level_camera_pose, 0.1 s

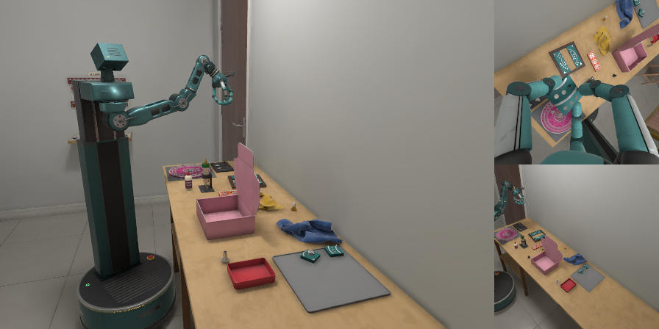R -117 167 1790, 34 87 -37, -70 -2 -71, 38, tips 0 -36 152, 11 6 145, -30 17 152. Base. Camera 1420, 0 29 96, 100 -2 0
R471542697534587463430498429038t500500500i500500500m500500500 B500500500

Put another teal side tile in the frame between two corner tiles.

R477550687530586458425494434023t500517494m519484491
